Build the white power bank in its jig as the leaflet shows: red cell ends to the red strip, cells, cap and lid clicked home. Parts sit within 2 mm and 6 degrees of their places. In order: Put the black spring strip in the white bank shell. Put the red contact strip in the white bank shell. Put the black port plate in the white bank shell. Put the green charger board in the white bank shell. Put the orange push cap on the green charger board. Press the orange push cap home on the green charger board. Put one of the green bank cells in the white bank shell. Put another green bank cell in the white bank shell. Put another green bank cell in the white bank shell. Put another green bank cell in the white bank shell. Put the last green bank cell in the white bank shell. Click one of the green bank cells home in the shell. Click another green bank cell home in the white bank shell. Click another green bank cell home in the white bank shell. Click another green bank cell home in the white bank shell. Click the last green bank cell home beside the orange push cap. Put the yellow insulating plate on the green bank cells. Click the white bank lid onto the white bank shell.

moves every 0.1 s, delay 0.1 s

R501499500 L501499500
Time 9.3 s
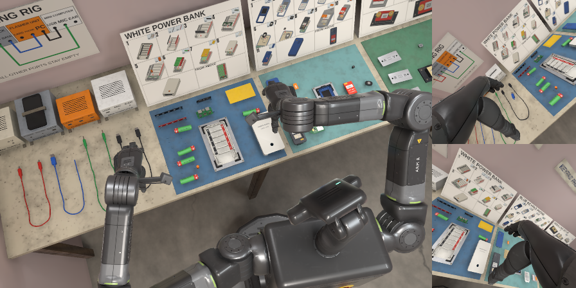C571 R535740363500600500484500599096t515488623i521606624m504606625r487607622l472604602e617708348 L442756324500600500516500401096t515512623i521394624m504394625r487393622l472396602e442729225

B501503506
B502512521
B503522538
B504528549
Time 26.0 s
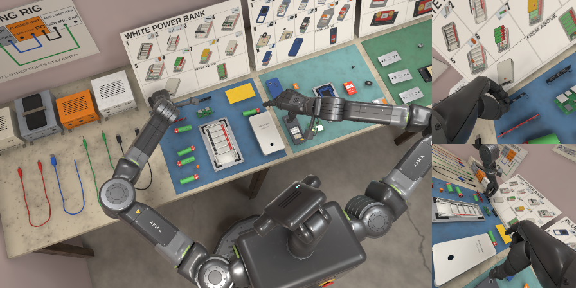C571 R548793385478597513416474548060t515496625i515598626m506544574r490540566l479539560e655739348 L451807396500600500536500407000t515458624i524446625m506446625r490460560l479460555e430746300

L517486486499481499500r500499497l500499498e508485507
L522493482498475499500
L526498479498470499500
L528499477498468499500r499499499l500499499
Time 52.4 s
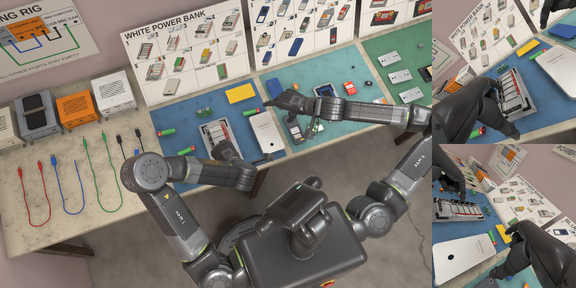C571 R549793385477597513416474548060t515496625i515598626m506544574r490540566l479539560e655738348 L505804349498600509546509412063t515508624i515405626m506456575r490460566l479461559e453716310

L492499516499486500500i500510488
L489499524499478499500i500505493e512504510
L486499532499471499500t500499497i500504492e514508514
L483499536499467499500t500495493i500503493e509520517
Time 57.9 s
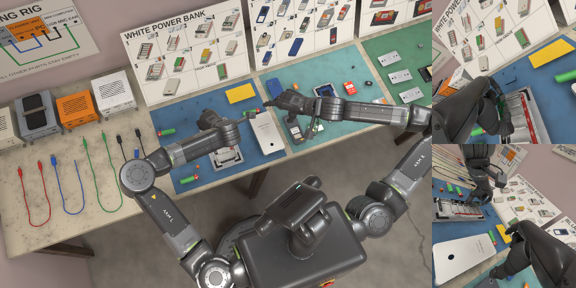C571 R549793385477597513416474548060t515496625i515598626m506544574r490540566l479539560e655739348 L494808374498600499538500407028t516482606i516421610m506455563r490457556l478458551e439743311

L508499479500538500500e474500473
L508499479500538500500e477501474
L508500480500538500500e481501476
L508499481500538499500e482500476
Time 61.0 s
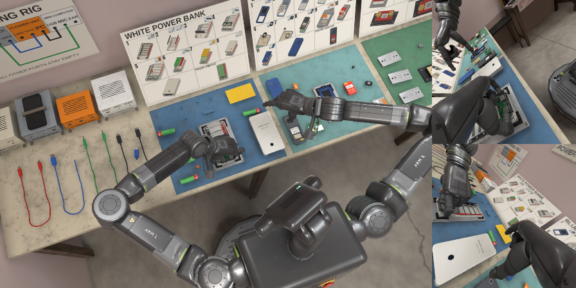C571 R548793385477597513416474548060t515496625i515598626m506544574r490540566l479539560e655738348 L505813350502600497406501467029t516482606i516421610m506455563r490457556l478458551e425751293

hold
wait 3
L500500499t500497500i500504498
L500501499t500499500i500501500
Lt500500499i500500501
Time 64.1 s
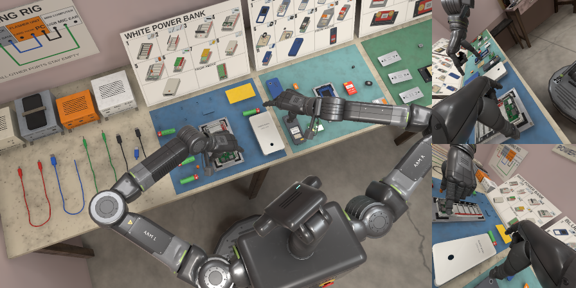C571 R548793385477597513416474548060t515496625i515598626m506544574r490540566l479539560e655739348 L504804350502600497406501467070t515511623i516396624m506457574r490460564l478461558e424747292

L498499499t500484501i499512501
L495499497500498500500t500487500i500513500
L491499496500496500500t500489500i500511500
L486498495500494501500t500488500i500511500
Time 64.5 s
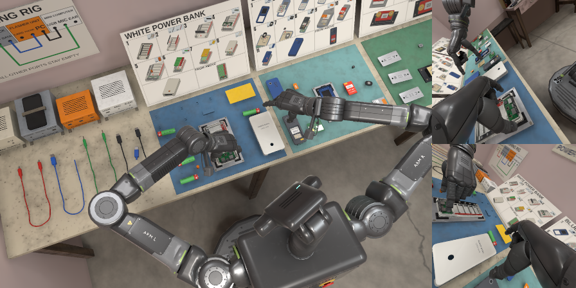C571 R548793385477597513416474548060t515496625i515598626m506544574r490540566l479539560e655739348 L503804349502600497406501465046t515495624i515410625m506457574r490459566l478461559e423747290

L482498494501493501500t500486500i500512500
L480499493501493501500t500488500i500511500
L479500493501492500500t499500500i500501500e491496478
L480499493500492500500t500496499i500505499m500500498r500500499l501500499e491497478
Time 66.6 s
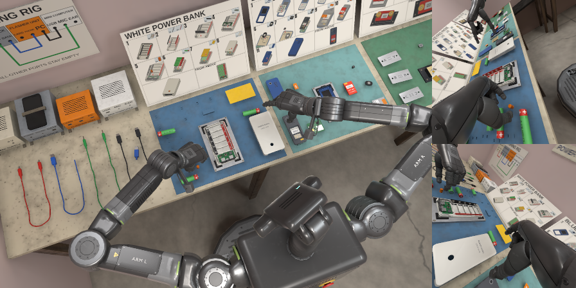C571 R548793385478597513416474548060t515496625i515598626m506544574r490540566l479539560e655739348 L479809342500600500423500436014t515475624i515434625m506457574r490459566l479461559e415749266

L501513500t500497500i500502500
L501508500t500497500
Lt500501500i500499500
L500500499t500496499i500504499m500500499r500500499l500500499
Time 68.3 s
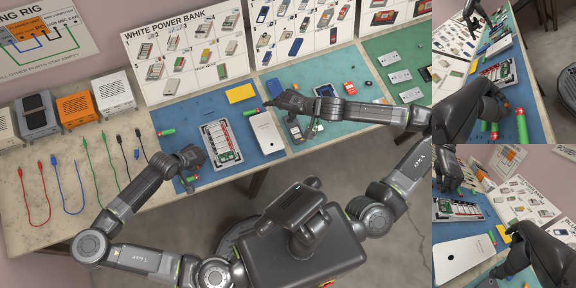C571 R548793385478597513416474548060t515496625i515598626m506544574r490540566l479539560e655739348 L479813342500600500423500436001t515465625i516443626m507456575r490460566l479461560e415750267

Lt501489496i502511496
Lm500500497r500500497
L500498499t501488496i502511496m500500497r500500497l501500497
L500496499m500500497
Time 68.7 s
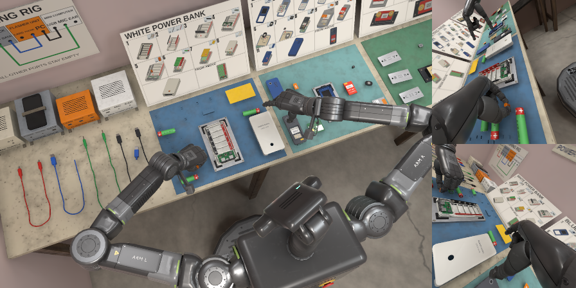C571 R548793385478597513416474548060t515496625i515598626m506544574r490540566l479539560e655739348 L479814342500600500423500436000t515464624i517444625m507456571r490460563l479461557e415750267

L501490500m500500497r500500497
L502483500m500500497r500500497l500500498
L506480501t502492498i501508497m500500497l500500498e501489503
L512480504t502495499i501505499m500500497r500499498l500499499
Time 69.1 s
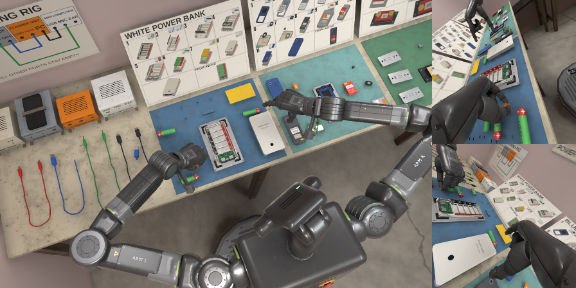C571 R548793385478597513416474548060t515496625i515598626m506544574r490540566l479539560e655739348 L479809343500600500423500436000t514464624i516444625m507456567r490460559l479461554e415748267

L520484508
L529489511m499500500r499498500l500499500
L536496514i500506498m500500501l500499501
L539499515
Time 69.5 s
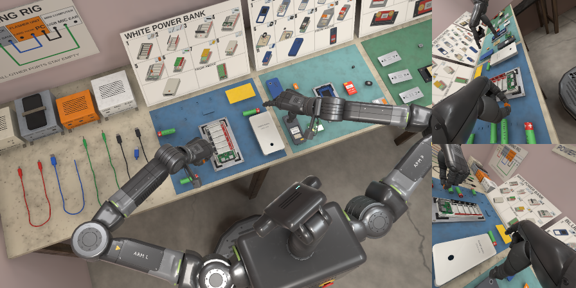C571 R548793385478597513416474548060t515496625i515598626m506544574r490540566l479539560e655739348 L488804346500600500423500436000t515464624i517444626m506456565r490459558l479460553e418744277

L536501514e516492536
L530502511501500500500
L521502508
L512502504
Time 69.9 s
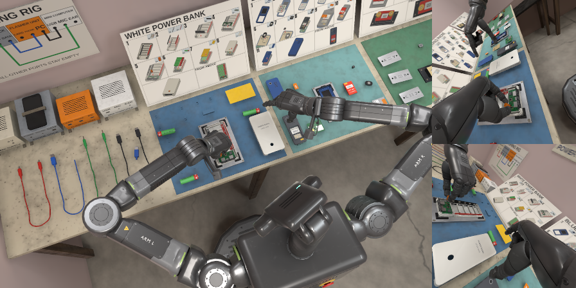C571 R549793385478597513416474548060t515496625i515598626m506544574r490540566l479539560e655738348 L502805352500600500423500436000t515465624i516444626m507456566r490458559l478459554e424742290

hold
hold
L500499499
Lt501494498i501506498
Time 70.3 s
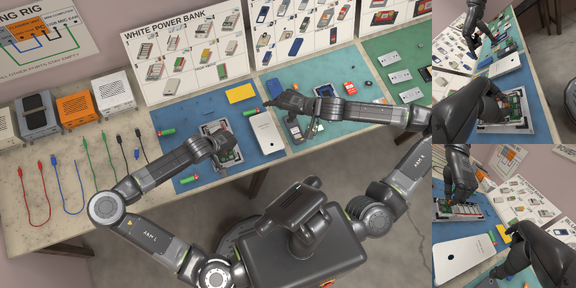C571 R548793385478597513416474548060t515496625i515598626m506544574r490540566l479539560e655738348 L504805353500600500423500436000t515465624i516444626m507456566r490458559l478459554e424742291

hold
Lt501493498i501507498
L500500498500500498500m500500499l500500499
L500502498501500497500
L499505499
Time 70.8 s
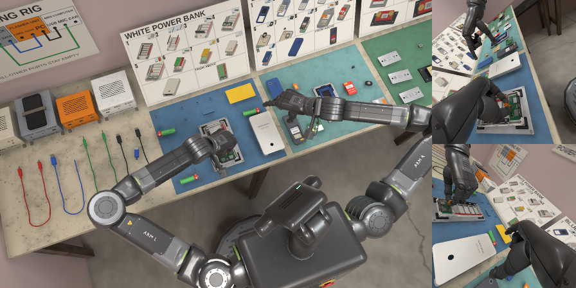C571 R549793385477597513416474548060t515496625i515598626m506544574r490540566l479539560e655738348 L504806353501600500423501436000t515464624i516444626m507456566r490458559l478459553e424743290

L499507499501500498500
L500506499
L500504499
L500502499
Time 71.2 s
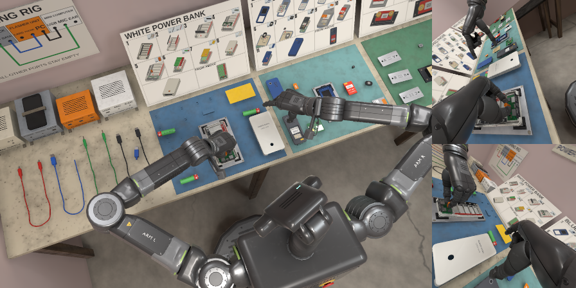C571 R548793385478597513416474548060t515496625i515598626m506544574r490540566l479539560e655739348 L504808353504600501423503436000t515464624i516444626m507456565r490458559l478459553e423745290

L500503499
L500505499i501507497r500500499
L500506499t501491498i502508497r500499499
L500507499t501490497i502509497m500499498r500499498l500499499
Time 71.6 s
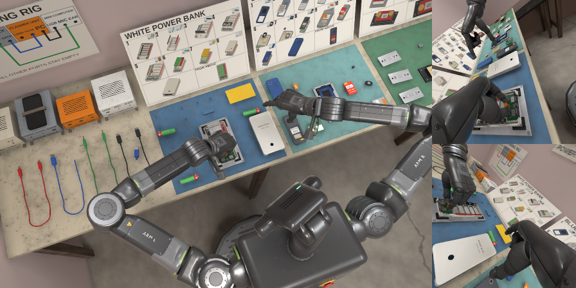C571 R548793385477597513416474548060t515496625i515598626m506544574r490540566l479539560e655738348 L504809353504600502423504436000t515465624i516445625m507456565r490458558l478459553e423746290

L500507498t501489497i501510497
Lt502488496i501511496l500499499
L499505498m500500499
L499503499r500499499l501500499
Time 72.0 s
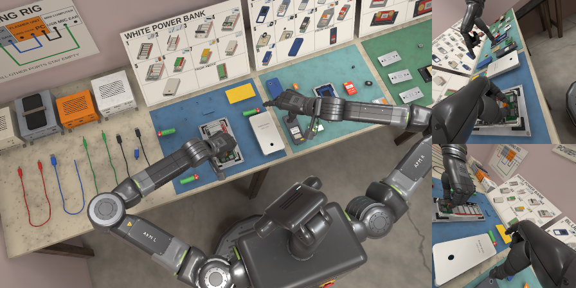C571 R548793385478597513416474548060t515496625i515598626m506544574r490540566l479539560e655738348 L504810353504600502423504436000t514464624i516445625m507455563r490457557l478458552e423746290

L499501499
L499500499
L499498499
hold
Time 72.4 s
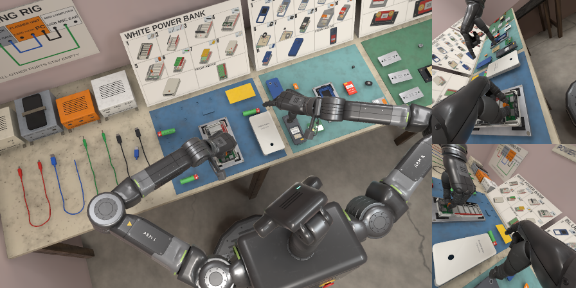C571 R548793385478597513416474548060t515496625i515598626m506544574r490540566l479539560e655739348 L504809353504600501423504436000t514464624i516445625m507455563r490457556l478458551e423746290

hold
hold
L500500498t502491497i501508497
Lt501497499i501503499
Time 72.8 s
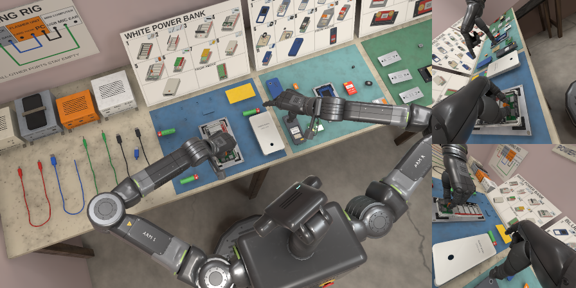C571 R548793385477597513416474548060t515496625i515598626m506544574r490540566l479539560e655738348 L504809353504600501423503436000t514464624i516445625m507455563r490457556l478458551e423746290

L500500499t500501500i500499500
L500499499t500501500i500499500
L500496499t500502500i499498500
L500492499t500503500i499498500
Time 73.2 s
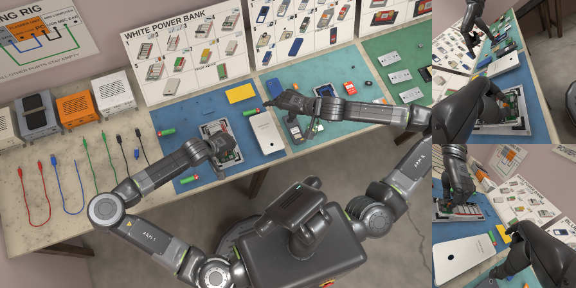C571 R548793385477597513416474548060t515496625i515598626m506544574r490540566l479539560e655739348 L504809353504600501423503436001t514466624i516443626m507455563r490457556l478458551e423746290

L497487497t501506500i499493500m500500502r500501501l500501501
L493484495500502501500t501511500i499488500m500499504r500500503e497491492
L485488489500505501500t501515500i500484500m500500505r500501504l501502505e493495484
L475494483500508501500t500517500i500482500m499501507r500503505l500501503e487503473
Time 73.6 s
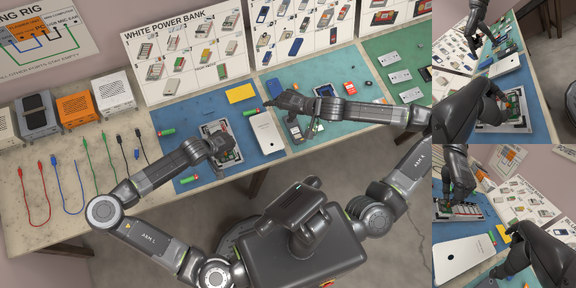C571 R548793385477597513416474548060t515496625i515598626m506544574r490540566l479539560e655738348 L502804352503600501422503437014t515474624i515434626m507455566r490457558l478459552e422743286

L464498475500511501500t500518500i500482500m499502506r500502506l501501506e483511462
L456499471499514501500t500518500i500482500m500501505r500500503e483512456
L454500468499515501500t500519500i500482500r500499503l501501504e486513455
L455501470500515501500t500512500m500500502r500500502l500500502e490510458
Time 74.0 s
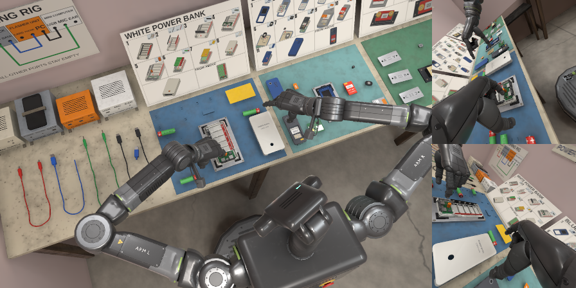C571 R548793385477597513416474548060t515496625i515598626m506544574r490540566l479539560e655739348 L485804340501600500412502453051t515499625i515408626m506456573r490459564l479461558e415748270

L462504474500513501500
L470506480499510501500r500501501
L482506487499506501500
L491503493499503501500
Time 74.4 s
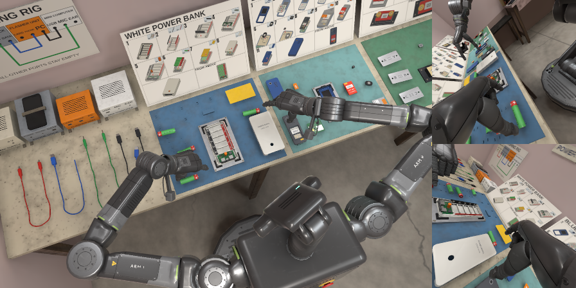C571 R548793385477597513416474548060t515496625i515598626m506544574r490540566l479539560e655739348 L473806332501600500406501466060t515505624i515402626m506457574r490460566l478461559e413751258

hold
L500500499
hold
hold
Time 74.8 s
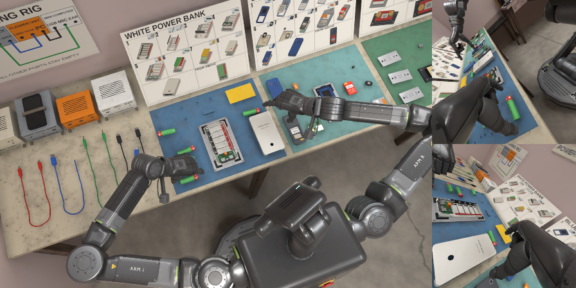C571 R548793385478597513416474548060t515496625i515598626m506544574r490540566l479539560e655739348 L471807331500600500406500467060t515505624i515402626m506457574r490460566l478461559e413751258

hold
L500495499t500494500i500505500
L500492499t500489500i500510500
L502489500t500488500i500510500
L505488502500498500500t500489500i500510500
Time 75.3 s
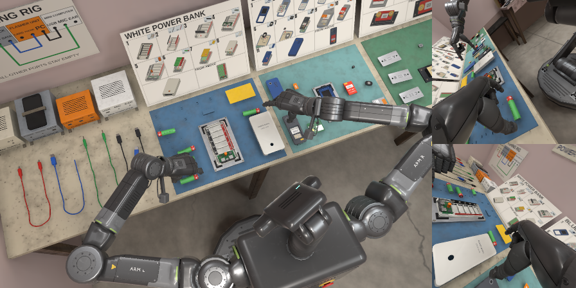C571 R548793385478597513416474548060t515496625i515598626m506544574r490540566l479539560e655739348 L471804331500600500406500467046t515495624i515411626m506457574r490460566l478461559e413751258

L511491506501495500500t500489500i500510500
L517496510501491500500t500489500i500510500
L525499514500487500500t500490500i500510500e503493519
L531499518500484500500t500491500i500512500e504489524
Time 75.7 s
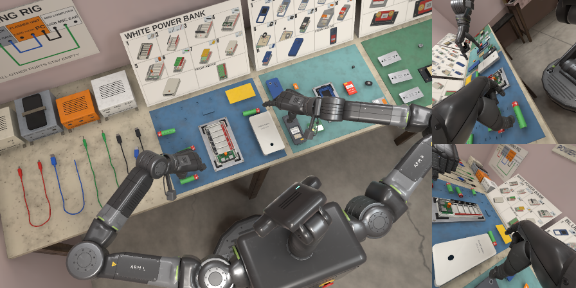C571 R548793385478597513416474548060t515496625i515598626m506544574r490540566l479539560e655739348 L478802335500600500410500456028t515483625i515423626m506457574r490460566l478461559e414749262

L535499520500482500500t500491500i500512500
L536499521501482500500t500491500i499507500
L535499520501482500500t501497500i500505500
L533499519501483500500t500499500
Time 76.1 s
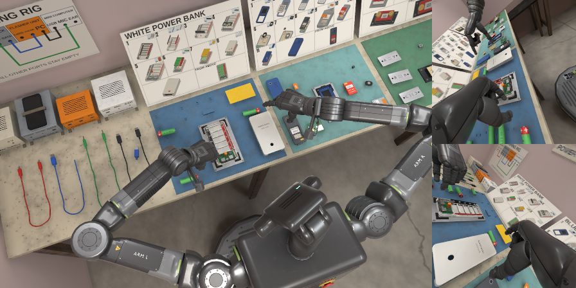C571 R548793385478597513416474548060t515496625i515598626m506544574r490540566l479539560e655739348 L492802344500600500424500436013t515473625i515434626m506457574r490460566l478461559e417744276

L527501515501486500500t500498500e513488530
L520501511501489500500e512491524
L512501506500493500500
L506501503500496499500
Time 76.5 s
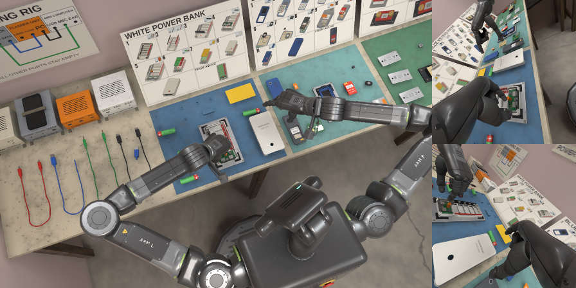C571 R549793385478597513416474548060t515496625i515598626m506544574r490540566l479539560e655738348 L500803349499600500435500424010t515471625i515435626m506457574r490460566l478461559e422741286

hold
hold
hold
L500501499
L501503500500500501500
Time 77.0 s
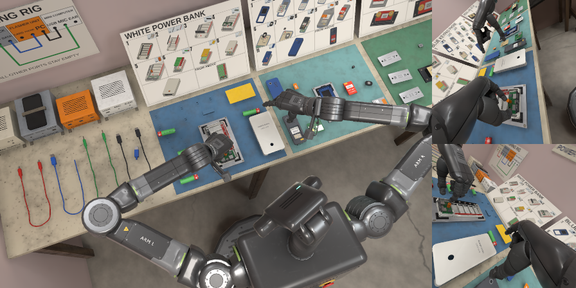C571 R548793385478597513416474548060t515496625i515598626m506544574r490540566l479539560e655738348 L501803350500600500436500423010t515471625i515435626m506457574r490460566l478461559e422741286

L500505500
L500506499
L500507499
L500507498
